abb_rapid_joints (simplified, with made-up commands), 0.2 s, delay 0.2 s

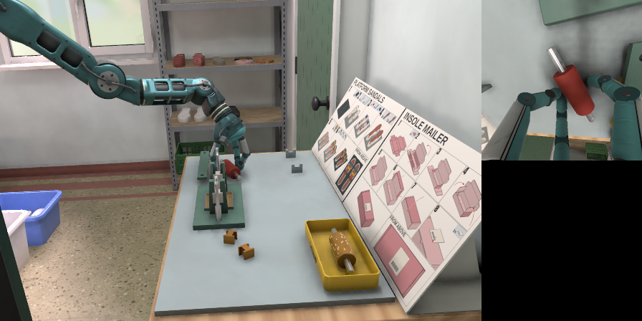R joints -25 40 44 -42 -59 -101, 630 181 938, 16 6 -98, -79 61 -9, 34, tips 0 -10 152, 48 28 153, -9 5 153. Torso joints 828. Base. Camera 656 -984 1413, -1 93 -37, 100 0 -4
MoveAbsJ [-24.6,39.9,43.8,-41.8,-59.5,-101.1], v10, fine, tool0;
g_MoveTo 34.4;
Set_thumb [0.0,-10.4,152.4];
Set_index [48.2,27.8,152.9];
Set_middle [-9.0,5.2,152.7];
Set_torso [828.3];
Set_base [0.0,0.0,0.0];

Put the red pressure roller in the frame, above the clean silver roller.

MoveAbsJ [-24.7,39.3,45.0,-41.6,-60.0,-101.4], v30, fine, tool0;
g_MoveTo 26.3;
Set_thumb [0.0,-5.4,152.4];
Set_index [44.2,25.8,152.9];
Set_middle [-4.0,2.2,152.7];
Set_base [0.2,0.0,0.0];
